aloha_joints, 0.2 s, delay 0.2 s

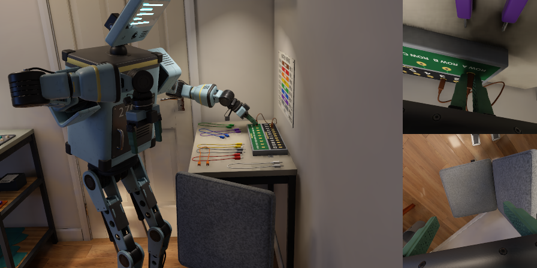R joints 132 58 -111 122 -75 86 -119, 377 -264 246, 0 0 -100, 1 100 0, 110. L joints -32 55 37 106 39 -43 34, 345 665 49, 63 35 -70, -48 88 1, 11. Torso joints 497. Base. Camera 1125 -1090 637, -52 80 -32, 85 53 -6
[-0.566, 0.961, 0.640, 1.853, 0.675, -0.757, 0.602, 0.10, 2.303, 1.009, -1.931, 2.132, -1.303, 1.498, -2.069, 1.00, 0.497, 0.000, 0.000, 0.000]

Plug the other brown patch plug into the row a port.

[-0.568, 0.966, 0.641, 1.852, 0.682, -0.761, 0.600, 0.20, 2.302, 1.010, -1.932, 2.132, -1.304, 1.497, -2.069, 1.00, 0.497, 0.000, 0.000, 0.001]
